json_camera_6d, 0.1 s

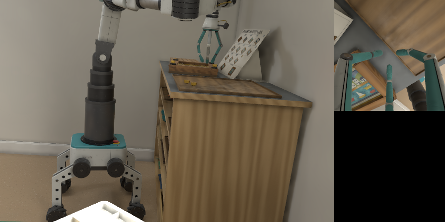R 199 -248 1627, -8 97 24, -93 2 -36, 40, tips 0 -26 200, 23 13 200, -23 14 200. Base. Camera 1016, 8 -97 -23
{"arm": {"position": [0.199, -0.248, 1.627], "rotation": [0.357, 0.253, -0.899, -0.931, 0.015, -0.365], "gripper": 0.040, "thumb": [0.000, -0.026, 0.200], "index": [0.023, 0.013, 0.200], "middle": [-0.023, 0.014, 0.200]}, "base": [0.000, 0.000, 0.000]}

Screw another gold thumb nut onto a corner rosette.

{"arm": {"position": [0.168, -0.236, 1.564], "rotation": [0.686, 0.230, -0.691, -0.723, 0.102, -0.684], "gripper": 0.039, "thumb": [0.000, -0.025, 0.200], "index": [0.023, 0.013, 0.200], "middle": [-0.023, 0.014, 0.200]}, "base": [0.000, 0.000, 0.000]}
